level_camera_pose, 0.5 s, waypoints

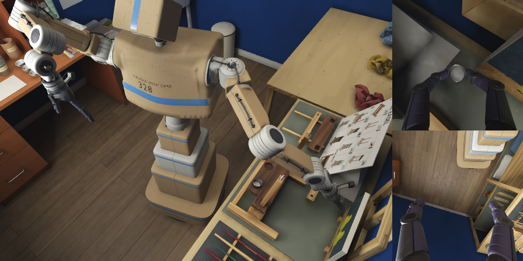R -498 698 644, 0 100 0, 94 0 -34, 126, tips 0 -74 146, 0 74 147. L 523 1060 439, 58 81 3, 4 0 -100, 28, tips 0 22 146, 0 -23 146. Base. Camera 1100, -5 79 62, 100 6 0
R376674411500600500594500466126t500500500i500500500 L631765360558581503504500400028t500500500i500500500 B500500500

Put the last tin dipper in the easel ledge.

L625753360558581503504500400013t500489496i500515495
